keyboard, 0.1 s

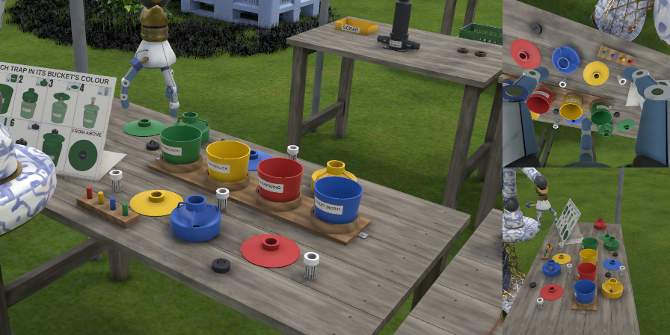R -199 539 1421, -1 100 0, -66 0 75, 122, tips 0 -69 147, 60 34 147, -60 34 147. Base. Camera 875, 2 44 90, 100 -4 0

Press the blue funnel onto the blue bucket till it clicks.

> d10 f21 s2 e2 x16 thumb 0 1 0 index -3 -1 0 middle 3 -2 0
